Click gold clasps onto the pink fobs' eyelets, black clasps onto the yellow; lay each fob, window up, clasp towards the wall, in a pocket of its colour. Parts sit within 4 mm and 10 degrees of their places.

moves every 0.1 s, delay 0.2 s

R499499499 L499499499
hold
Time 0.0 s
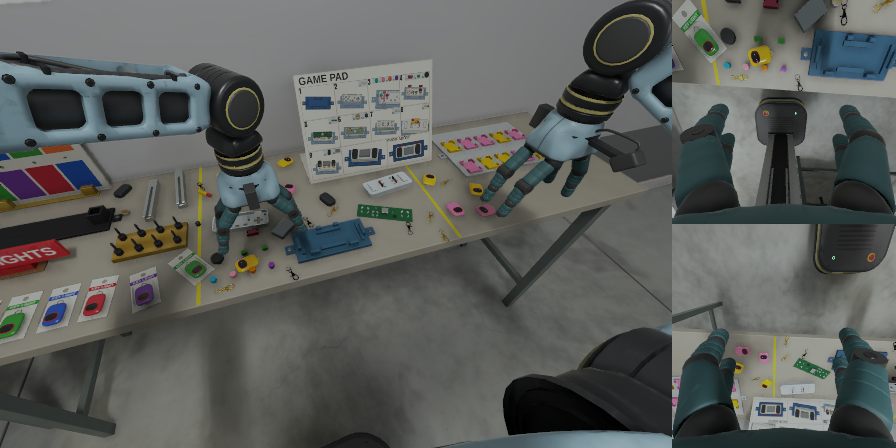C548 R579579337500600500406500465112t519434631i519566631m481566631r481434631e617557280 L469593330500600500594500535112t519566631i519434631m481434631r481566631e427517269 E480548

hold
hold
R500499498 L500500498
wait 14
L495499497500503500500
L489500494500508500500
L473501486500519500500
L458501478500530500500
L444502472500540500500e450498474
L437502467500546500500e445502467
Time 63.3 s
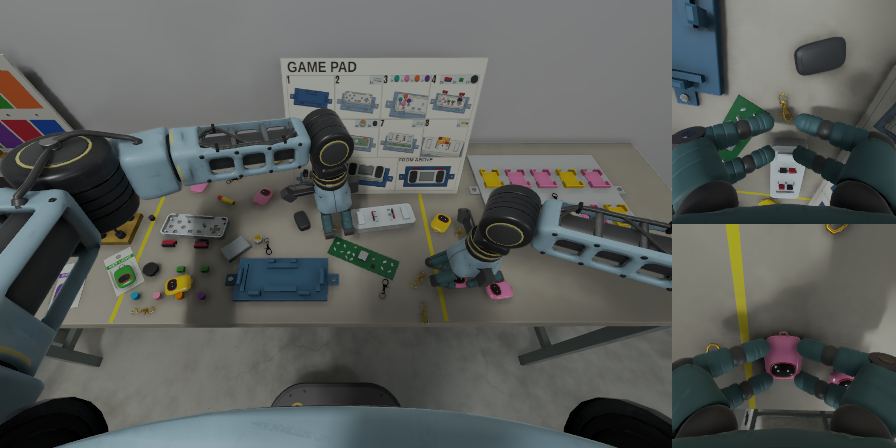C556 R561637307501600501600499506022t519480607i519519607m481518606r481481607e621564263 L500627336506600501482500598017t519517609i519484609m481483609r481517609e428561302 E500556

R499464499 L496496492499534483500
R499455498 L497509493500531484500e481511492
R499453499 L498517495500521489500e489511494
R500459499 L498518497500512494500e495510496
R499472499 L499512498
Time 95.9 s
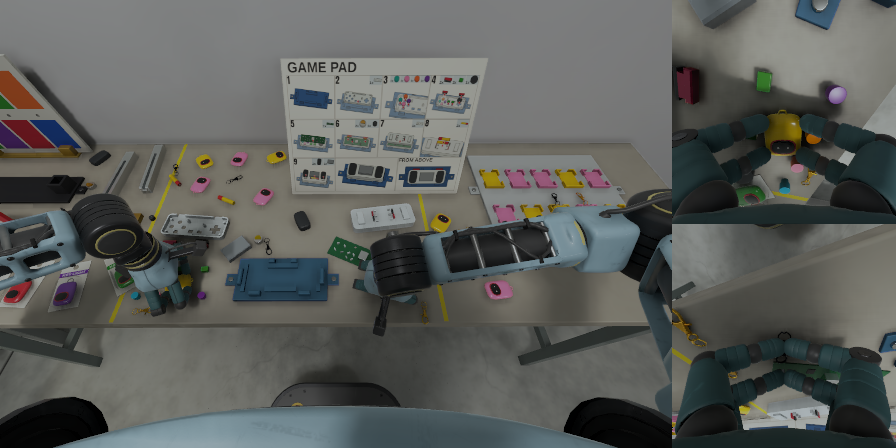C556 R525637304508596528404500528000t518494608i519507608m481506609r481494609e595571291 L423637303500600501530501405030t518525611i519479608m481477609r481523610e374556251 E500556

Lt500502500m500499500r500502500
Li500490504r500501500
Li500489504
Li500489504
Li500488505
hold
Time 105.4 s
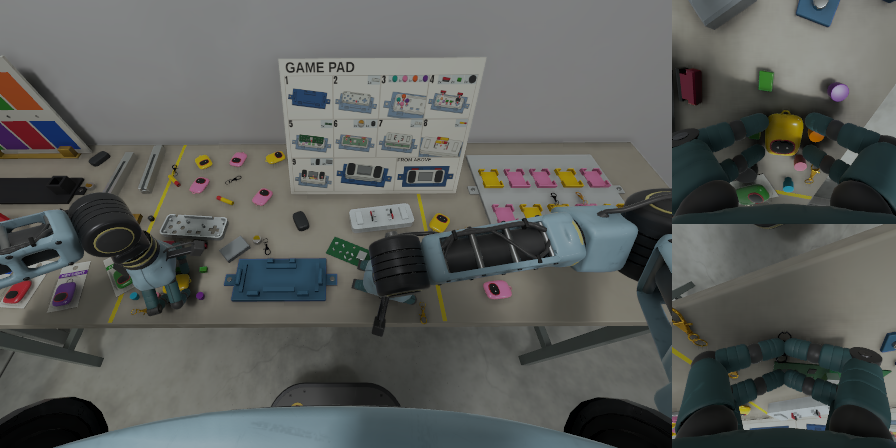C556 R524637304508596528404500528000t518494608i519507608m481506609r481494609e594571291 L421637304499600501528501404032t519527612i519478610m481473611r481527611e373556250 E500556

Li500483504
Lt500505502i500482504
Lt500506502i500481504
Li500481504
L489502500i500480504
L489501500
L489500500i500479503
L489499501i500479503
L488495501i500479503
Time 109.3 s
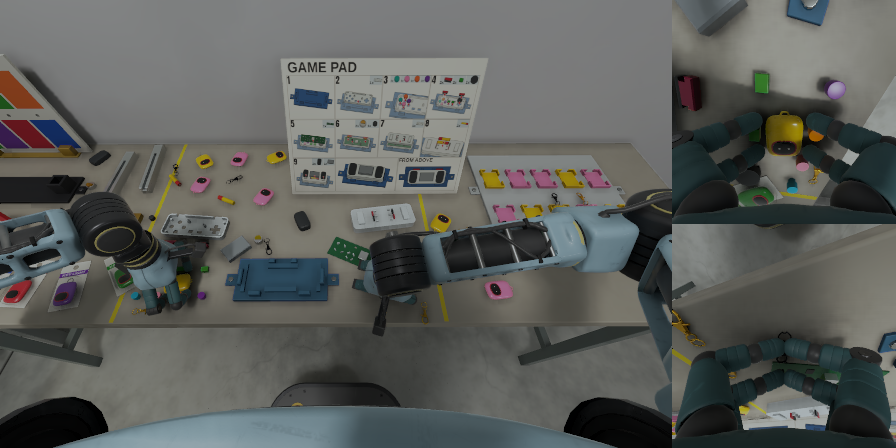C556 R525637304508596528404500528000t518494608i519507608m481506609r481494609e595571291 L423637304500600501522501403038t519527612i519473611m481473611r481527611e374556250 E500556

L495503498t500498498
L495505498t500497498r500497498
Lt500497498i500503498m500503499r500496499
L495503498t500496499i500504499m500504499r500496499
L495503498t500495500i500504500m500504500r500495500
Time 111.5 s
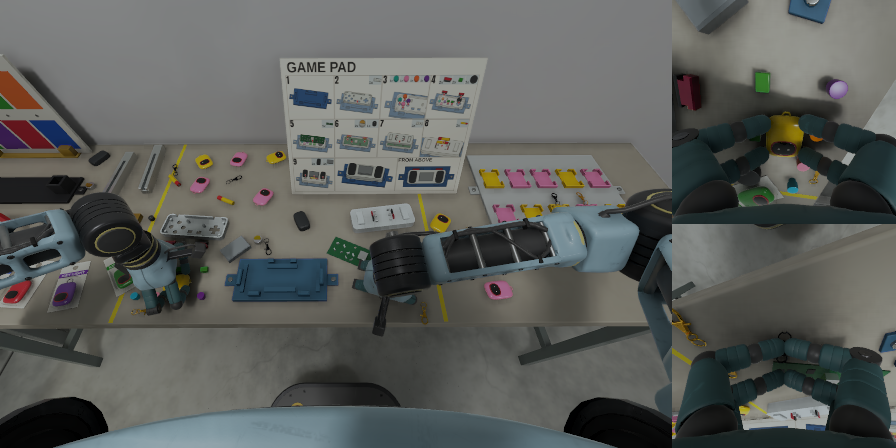C556 R525637304508596528404500528000t518494608i519507608m481506609r481494609e595571290 L422637304500600501522501403023t519520607i519481606m481476609r481523609e374556250 E500556

Lt499512506i500489505m500499500
Lt499512505i500489504m500501499
hold
Lt499511505
hold
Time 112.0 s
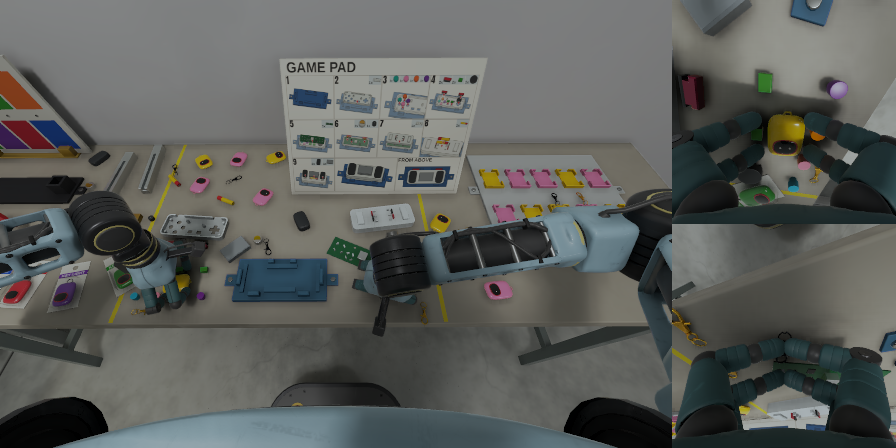C557 R525637304508596528404500528000t518494608i519507608m481506609r481494609e595571290 L422637304500600501523501403038t519525610i519471613m481473612r481527612e374556250 E500556

Lt500510504
Lt500510504i500495501
Li500495500
Lt500510503i500496500
hold
L494503497501502501500t500498500i500505498m500506498r500494498
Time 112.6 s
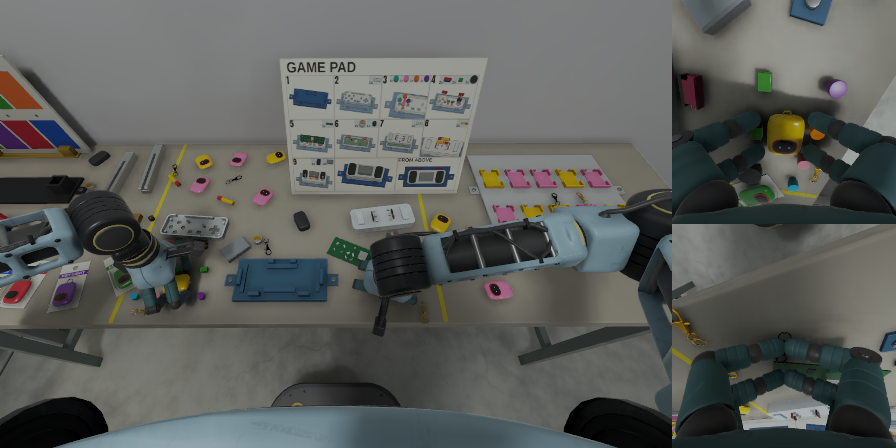C556 R525637304508596528404500528000t518494608i519507608m481506609r481494609e595571290 L422637304500600500523500403043t519529613i519471613m481473611r481527612e374556250 E500556

L492501496501504501500t500492497i500513495m500512495r500488495
L491500495500506500500t500488494i500518491m500516492r500484492
L491500496500505500500t500500499i500501499m500495502r500504502
L491501496t500500498i500500498m500499501r500501501
L491503497t500493498i500496500
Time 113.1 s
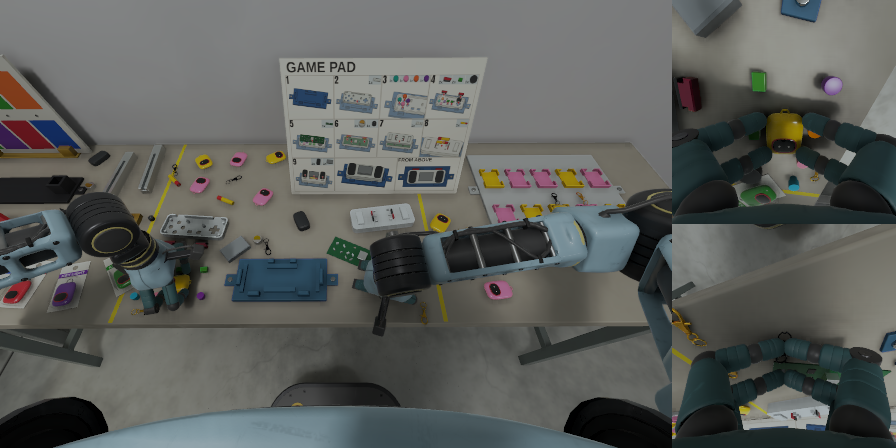C557 R524636304508596528404500528000t518494608i519507608m481506609r481494609e594571290 L422637303500600501518501402026t519523611i519481609m481481608r481520609e373556249 E500556

L491505496500502499500t500493498m500501499
hold
Lt500494499
hold
Lt500495500m500501500
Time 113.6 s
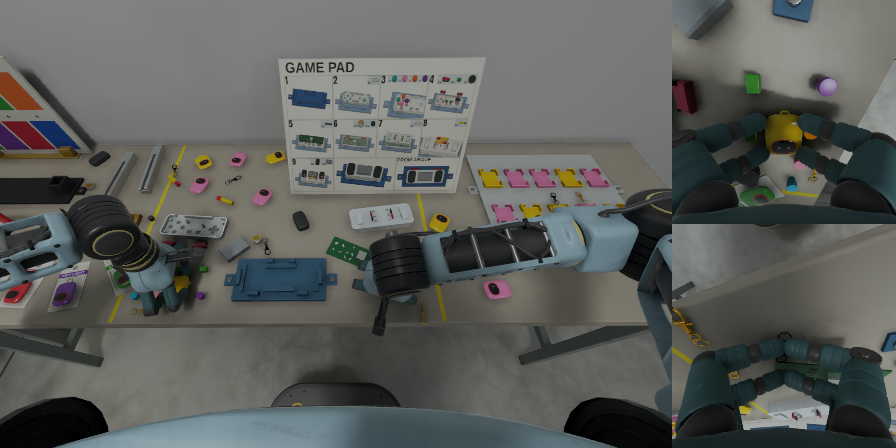C556 R524637304508596528404500528000t518494608i519507608m481506609r481494609e594571291 L422637303499600501517501401026t519519609i519477609m481478609r481520609e373556250 E500556

Lt500495500
L489504500t500495500m500501500
Lt500495499
Lt500499499i500501500m500502499r500499500
Lt500494496i500509495m500510495r500491495
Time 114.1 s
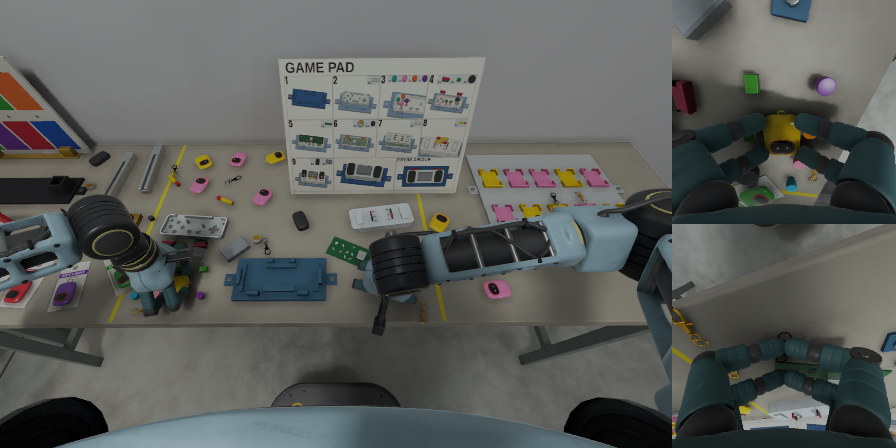C556 R524637304508596528404500528000t518494608i519507608m481506609r481494609e594571291 L421637303500600501517501401023t519516610i519477609m481478609r481520609e372556250 E500556

Lt500492494i500516490m500517489r500484489
Lt500489492i500519487m500519486r500481486
hold
Lr500483488
hold
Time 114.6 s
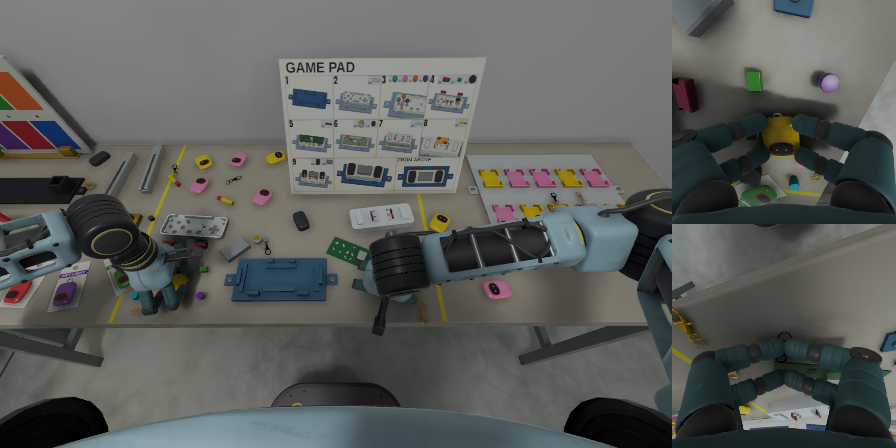C556 R524637304508596528404500528000t518494608i519507608m481506609r481494609e594571291 L421637303499600501516501401020t519514607i519478608m481479609r481518607e373556249 E500556

hold
Lt500491494i500517489m500518488r500485490
L492503498t500496497i500508495m500509495r500493496
L492502498t500501500i500499500m500499500r500501500
L492501498t500503500i500498501m500497500r500503500
Lt500505500i500497502m500496501r500504501
Lt500513504i500490507m500492505r500509505
L492501498t500516505i500488508m500495503r500511506
Lt500517506i500485509m500498502r500512507
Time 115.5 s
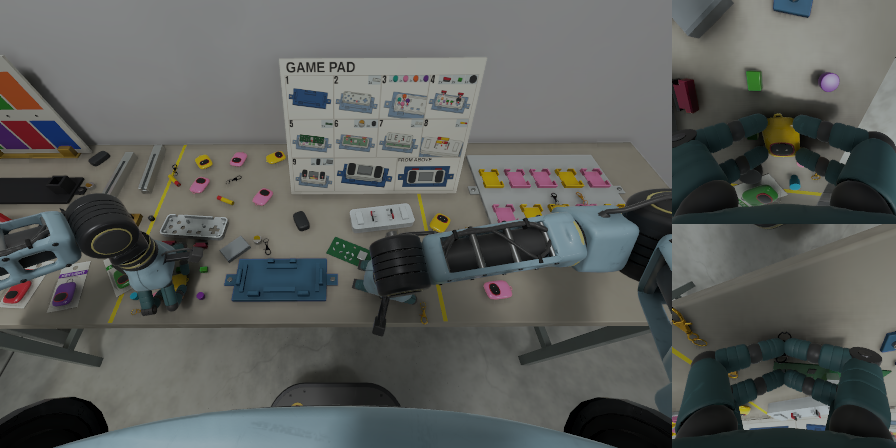C556 R524637304508596528404500528000t518494608i519507608m481506609r481494609e594571291 L421637303499600501515501401022t519517607i519478609m481475610r481520607e373556249 E500556

Lt500517506i500485507r500512507
Lt500517505i500485505r500512506
Lt500518506i500485504r500512506
Lt500519505r500512505
Lt500520506i500485503
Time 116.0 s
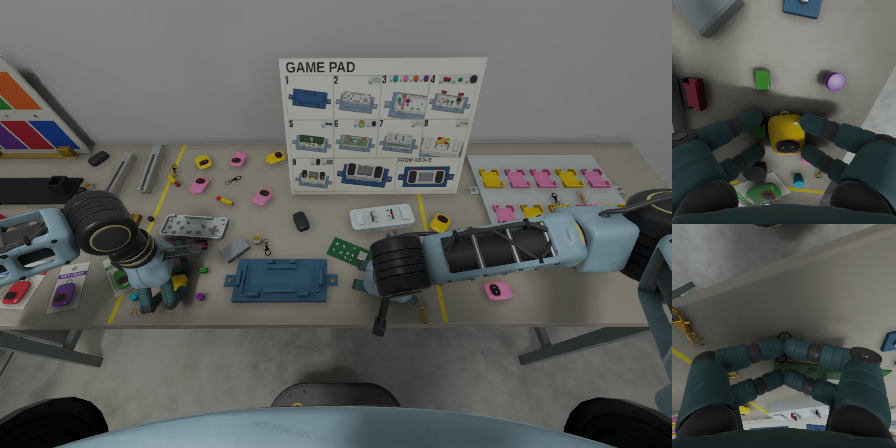C557 R524637303508596528404500528000t518494608i519507608m481506609r481494609e594571290 L421636304499600501516501401034t519522609i519472616m481473612r481526611e373555249 E500556

Lt500521505i500486502r500511504
hold
Lt500520504i500492500r500510503
Lt500521504
Li500493500
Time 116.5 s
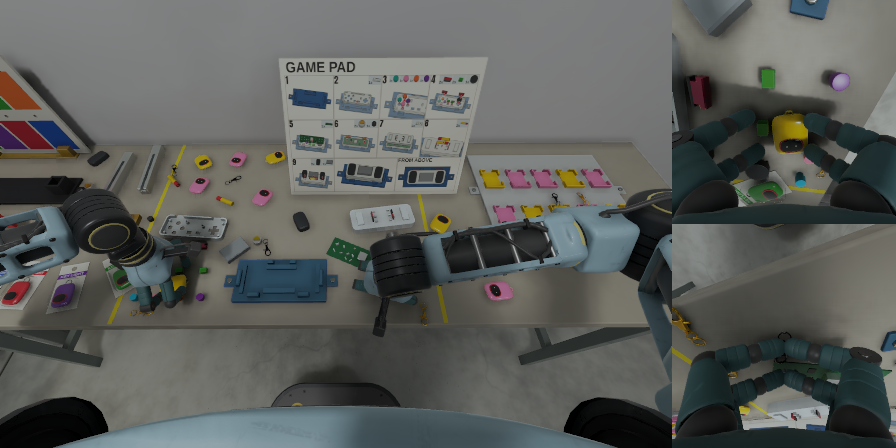C557 R525637303508596528404500528000t518494608i519507608m481506609r481494609e595571290 L421636304500600501517501402044t519525611i519465618m481473612r481529613e373555248 E500556

L492504487500497500500t500522504i500494499
L489502485500492500500i500495499
L489502484500491500500i500495498r500509503
Lt500512502i500503496m500501498r500504501
L491505485t500502499i500506495m500502497r500499498
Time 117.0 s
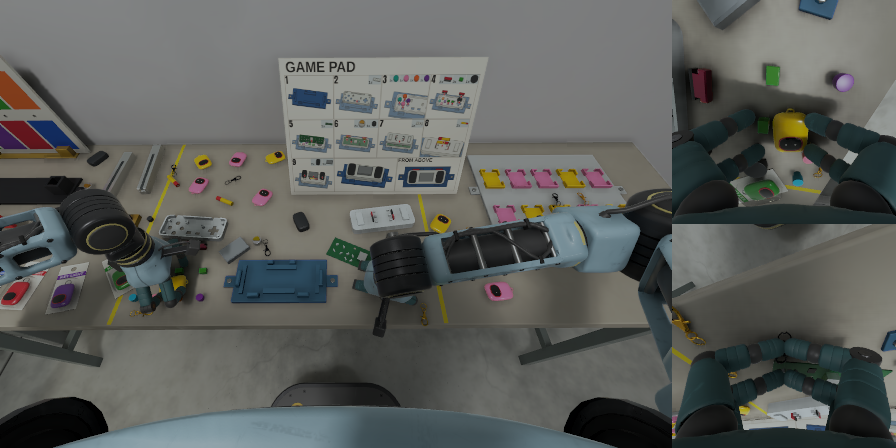C557 R524636303508596527404500528000t518494608i519507608m481506609r481494609e594571289 L420635304499600501525502403045t519526611i519465617m481473612r481528613e373555247 E500556

L492507485t500499498i500506495r500499497
L491507487t500497499i500500501m500503498r500498498
Lt500495500i500501500m500504499r500497499
Li500501500m500505500r500495500
Lt500496501i500501500m500505500r500494500
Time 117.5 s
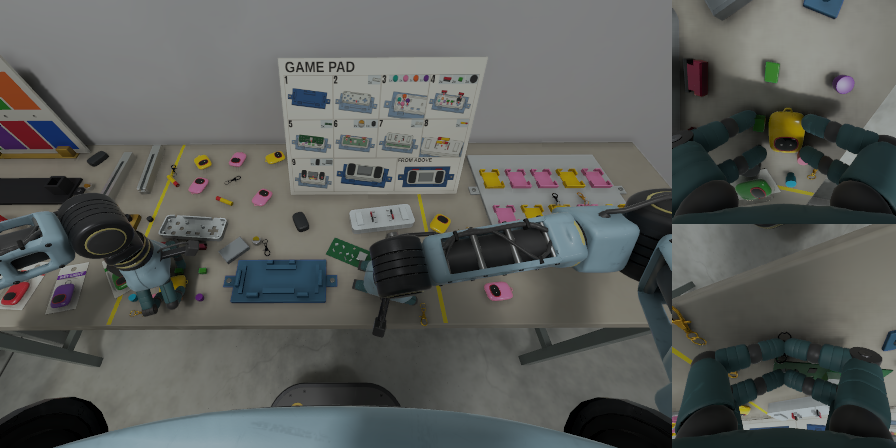C557 R524637303508596528404500528000t518494608i519507608m481506609r481494609e594571289 L420636303499600502529502404039t519522608i519467616m481475609r481523609e372555246 E500556

L490506490498502500500t500495500i500501499m500505500r500494499
Lt500495500i500501500m500505500r500494499
Lt500495500i500501500m500505500r500493499
Lt500495500m500499500r500493498
Lt500495500i500501500m500499500r500493498
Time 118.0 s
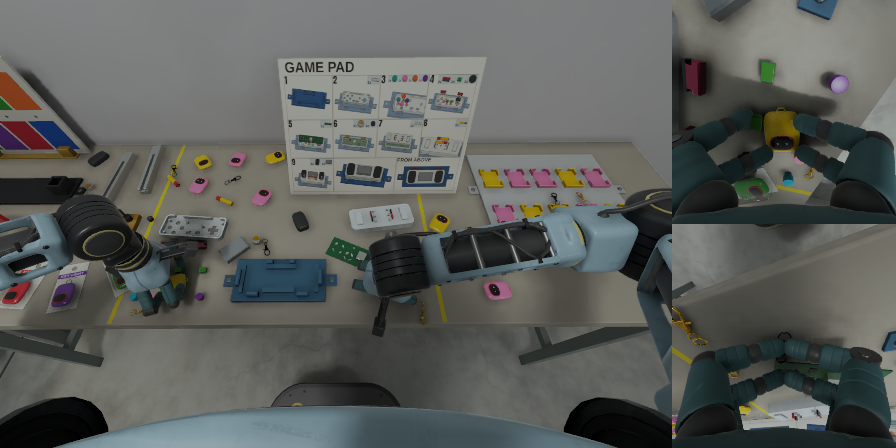C557 R524637303508596528404500528000t518494608i519507608m481506609r481494609e594571290 L420636303500600503529503404035t519515609i519464618m481482609r481520611e372555246 E500556

Lt500495500r500492497
Lt500495500
Lt500495500i500501499r500492497
Lt500496501i500501500r500493498
Lt500497501r500492498
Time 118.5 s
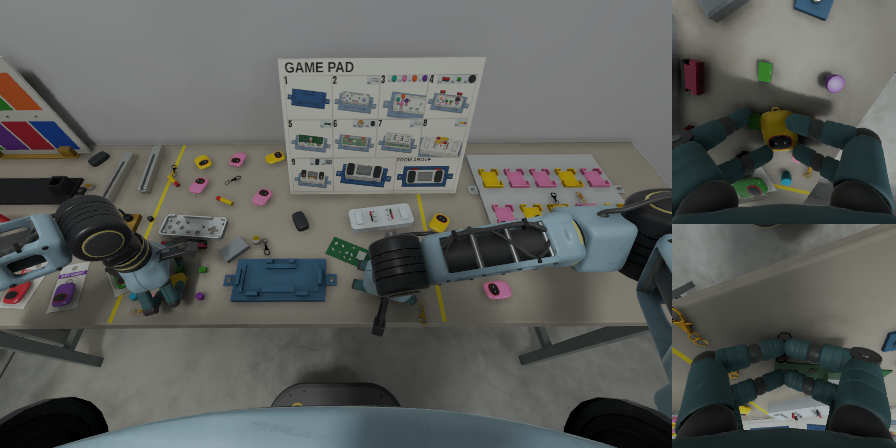C557 R524637304508596528404500528000t518494608i519507608m481506609r481494609e593571291 L420636303500600503529503404031t519508608i519461619m481482609r481516611e372555246 E500556

Lt500501501i500503500m500501500r500496497
Lt500498497i500515497m500508495r500489492
L497501499500500499500t500494494i500527492m500515490r500483486
Lt500491491i500533486m500518486r500479481
Lt500493494i500532487m500512491r500482484
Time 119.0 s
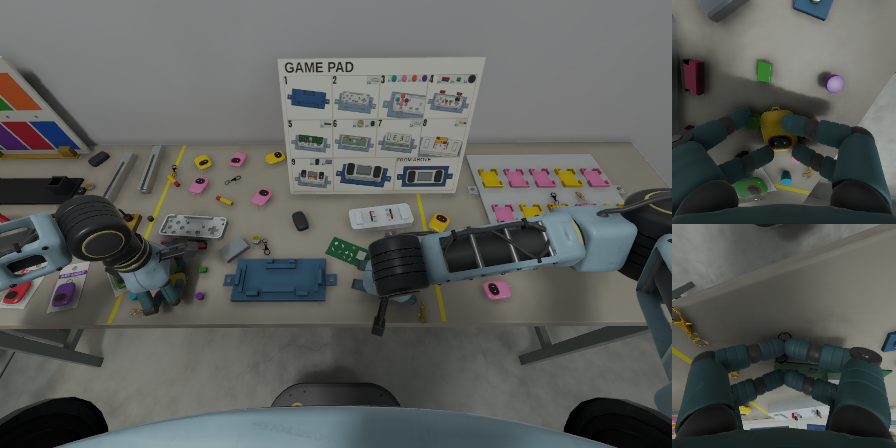C557 R524637304508596528404500528000t518494608i519507608m481506609r481494609e593571291 L420636303499600503530503405024t519503606i519462619m481487606r481513609e372555246 E500556

L500501495499501500500t500495498i500529483m500508497r500490494
Lt500498501i500526485m500507498r500491496
Lt500499502
L500499491m500507495r500492493
hold
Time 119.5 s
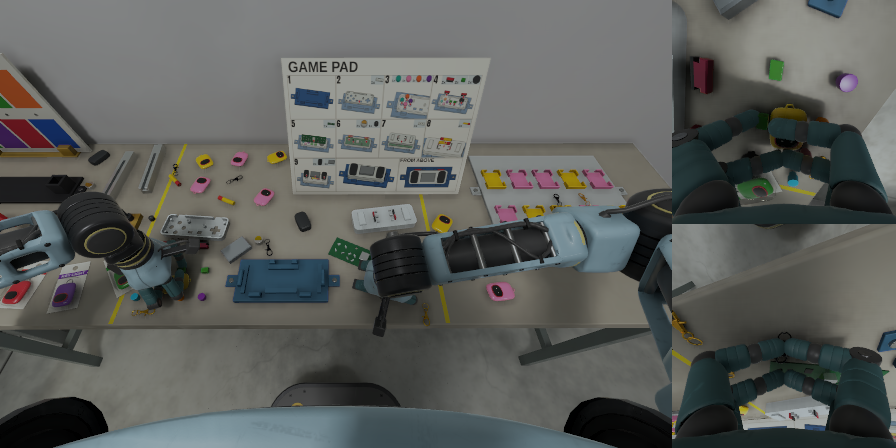C557 R525636303508596528404500528000t518494608i519507608m481506609r481494609e596571289 L421636304500600503529503404008t519495601i519470617m481493603r481503604e374555246 E500556

Rm500497498r500503498 L501499498500500500500m500506495r500493492
Rm500498498r500502498 Lm500505494
Rr500503498 Lr500494492
Lt500497499i500523482m500507494r500492492
Li500522483m500507495r500493493
Lm500506495
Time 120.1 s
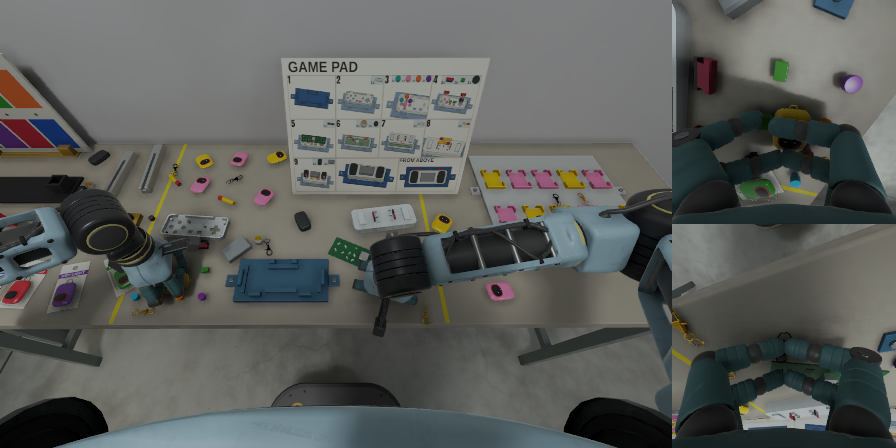C557 R525636303508596528404500528000t518494608i519507608m481507609r481494609e596571290 L421636305500600503530503405005t519495602i519474615m481493602r481503603e374555248 E500556

Lr500494493
Li500520485m500505495
Rm500497498 L499500489500502500500t500504503i500517487m500501498r500499497
L495503483499503500500t500517508i500509493m500488505r500513505
L494504482498503500500t500529510i500500497m500476509r500527509
Lt500530507i500501497m500475509r500529508
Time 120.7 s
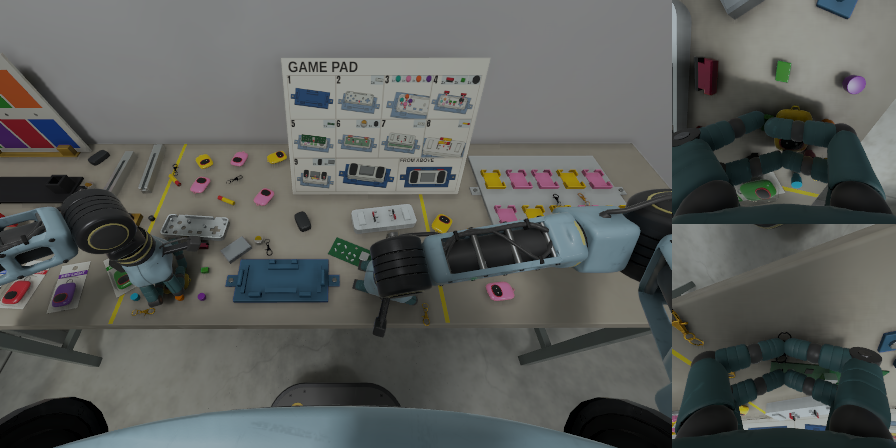C557 R525636303508596528404500528000t518494608i519507608m481507609r481494609e596571289 L421636305500600503530502405002t519493602i519475614m481492601r481504603e375555248 E500556

Rm500496498r500504498 Lt500528506m500483506r500526507
Lt500525506i500506495m500493502r500525507
Lt500523506i500506495m500496501r500526507
L497507487t500520505i500506494r500527507
Lt499516504i500507493m500497500r500526508
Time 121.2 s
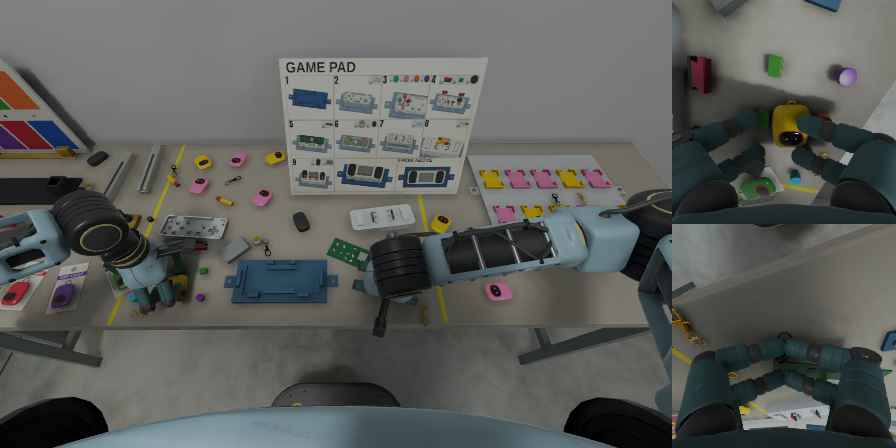C557 R525637303508596528404500528000t518494608i519507608m481506609r481494609e595571289 L419636303501600501527501404039t519524608i519469615m481473611r481517606e373555246 E500556

Lt498516505i500508493m500498500r500527509
Lt499517505i500508492r500528509
Lm500499500r500529510
Lt499517505i500508492r500530510
Lt500518505i500508491r500531510
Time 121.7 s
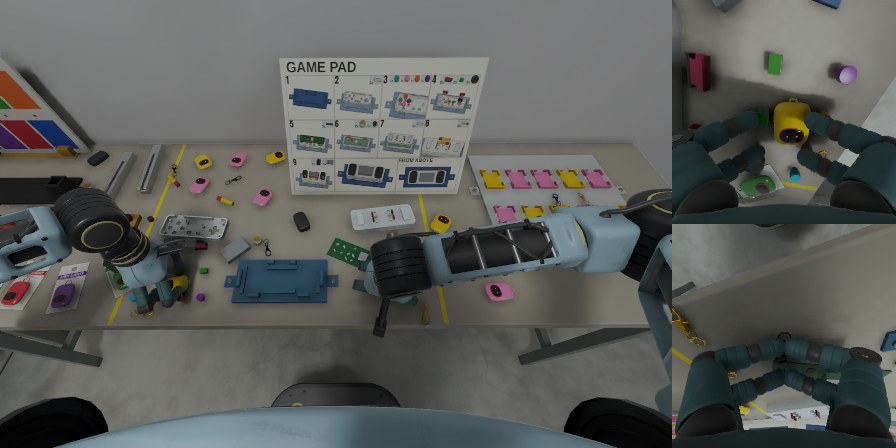C557 R525637303508596527404500528000t518494608i519507608m481506609r481494609e595571289 L419635303500600500527500404039t520525609i519470614m481473611r481521606e373555246 E500556

Li500508491r500532510
Lt501518505m500500501r500531510
Lm500500501
Li500504496m500500501
Lm500500499
Lt501518504i500503497m500500499r500531509
Li500502498
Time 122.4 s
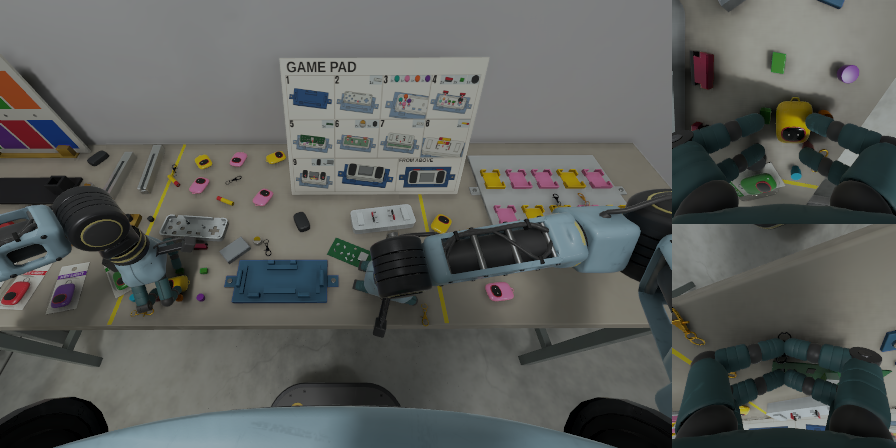C557 R525637303508596528404500528000t518494608i519507608m481506609r481494609e595571289 L419635304500600500528500404036t518527611i519475609m481473611r481523607e373555246 E500556

Lt501519505
Li500502499
Li500501499
Li500501500
hold
Lt500519505i500500501
hold
Li500499501r500532508
Li500499501
L499510486t500520505i500500501r500530507
L498511489
hold
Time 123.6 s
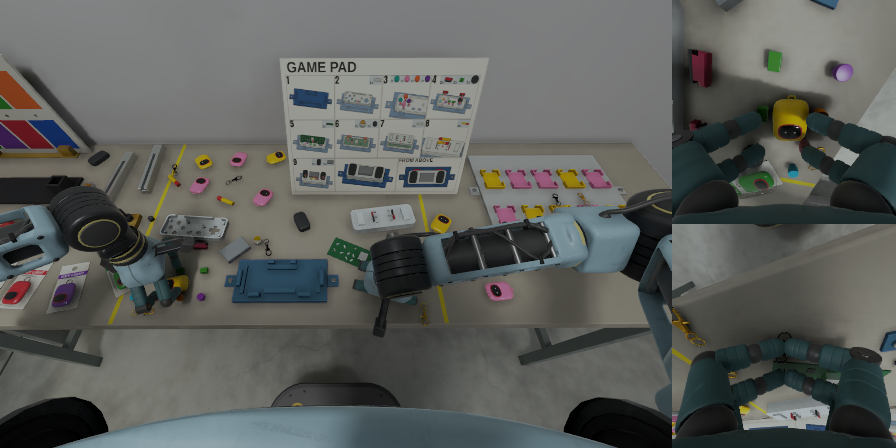C557 R525637303508596528404500528000t518494608i519507608m481506609r481494609e595571290 L419634303500600500528500404040t519527611i519472612m481473611r481526610e373555246 E500556

L498510490i500503498
L499505490
L499497490t500519504i500504497
L499490491r500522503
L499484493t500516502i500507494r500498496
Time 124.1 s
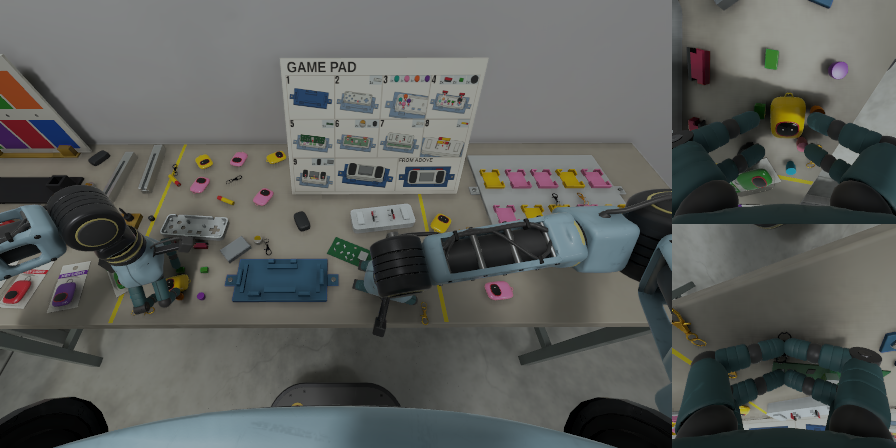C557 R525637303508596528404500528000t518494608i519507608m481506609r481494609e595571290 L419633303501600499528499404044t519529613i519469614m481473611r481533616e373554246 E500556

L500483497t500507498i500503497r500491493
Lt500496495i500499500r500491493
L501495500t500493494
Lt500495496r500498498
Li500499501
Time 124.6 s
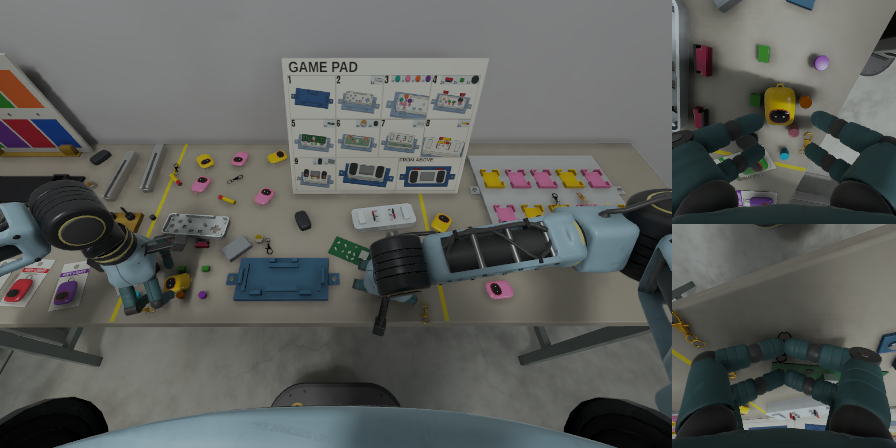C556 R525636304508596528404500528000t518494608i519507608m481506609r481494609e596571291 L419629302500600501527501404041t519531614i519474610m481473611r481529613e373553243 E500556

hold
hold
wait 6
L503502501
L505505503500501501500
L508512505
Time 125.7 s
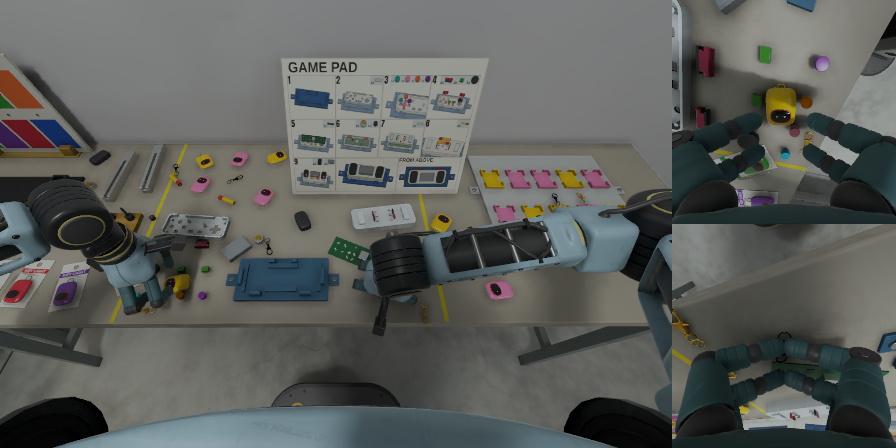C556 R525637304508596528404500528000t518494608i519507608m481506609r481494609e596571291 L419628302500600501527501404039t519527612i519473611m481473611r481527612e373553243 E500556

L509518505
L506521503500501500500
L504520501
Ri500497499 L502514500
hold
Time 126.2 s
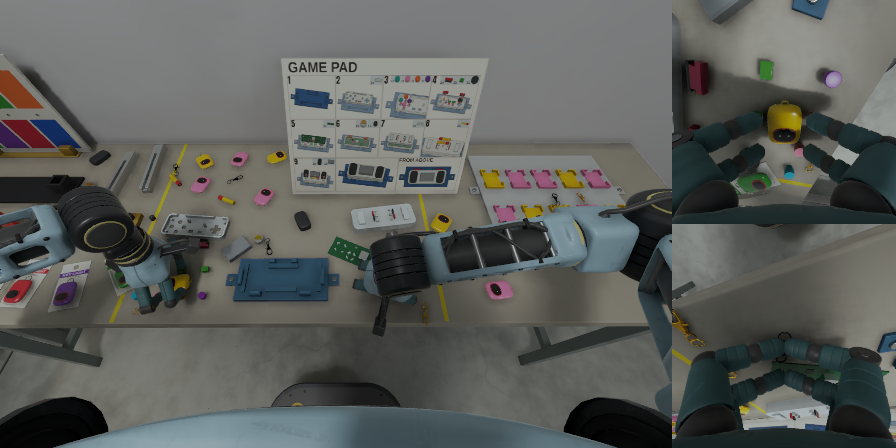C556 R525637304508596528404500528000t518494608i519507608m481506609r481494609e596571291 L422634303500600500526500403037t519526610i519473611m481473611r481527612e374555249 E500556

L500512501t500503503
Lt500504504
Lt500505505i500497503
Lt500506506
Li500496504
Lt500507506
